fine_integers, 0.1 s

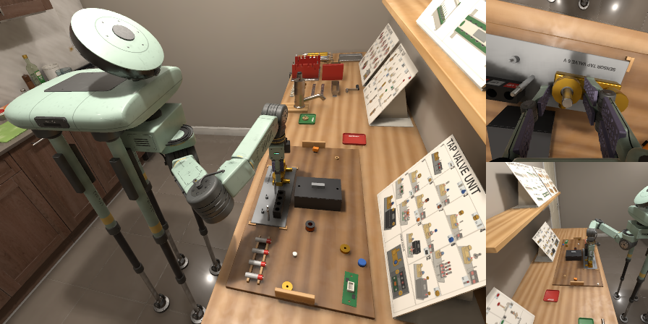R 565 77 69, 0 0 -100, -17 98 0, 51. Base. Camera 723 -694 727, -28 75 -60, 96 26 -12
56514,7660,6882,2732,-31268,-23,5059,0,0,0

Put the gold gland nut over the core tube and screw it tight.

56521,7632,6910,10214,-29676,-11,5062,6,-7,-3
